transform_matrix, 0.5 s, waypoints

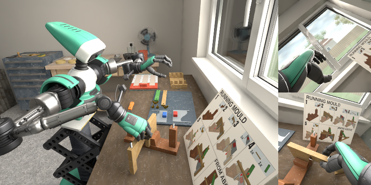R 461 -292 971, 9 39 -92, 97 -26 -2, 12, tips 15 32 124, 24 59 125, 7 59 125, -10 43 56, -22 42 51. L 541 1 1154, 90 -3 -43, -41 21 -89, 54, tips 15 -12 125, 21 -81 125, 4 -81 125, -13 -81 121, -28 -84 109. Base. Camera 583 -863 1413, -20 89 -40, 98 19 -6
right matrix: 0.244 0.966 0.086 0.461 0.885 -0.258 0.386 -0.292 0.395 -0.018 -0.918 0.971; gripper: 0.012; thumb: 0.015 0.032 0.124; index: 0.024 0.059 0.125; middle: 0.007 0.059 0.125; ring: -0.010 0.043 0.056; little: -0.022 0.042 0.051
left matrix: -0.119 -0.411 0.904 0.541 -0.977 0.210 -0.033 0.001 -0.176 -0.887 -0.426 1.154; gripper: 0.054; thumb: 0.015 -0.012 0.125; index: 0.021 -0.081 0.125; middle: 0.004 -0.081 0.125; ring: -0.013 -0.081 0.121; little: -0.028 -0.084 0.109
base: 0.000 0.000 0.000

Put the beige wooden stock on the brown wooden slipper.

right matrix: 0.245 0.966 0.085 0.460 0.885 -0.259 0.387 -0.293 0.396 -0.019 -0.918 0.954; gripper: 0.001; thumb: 0.020 0.066 0.108; index: 0.021 0.043 0.118; middle: 0.005 0.043 0.117; ring: -0.011 0.042 0.056
left matrix: -0.119 -0.411 0.904 0.541 -0.977 0.210 -0.033 0.002 -0.176 -0.887 -0.426 1.154; little: -0.028 -0.083 0.109
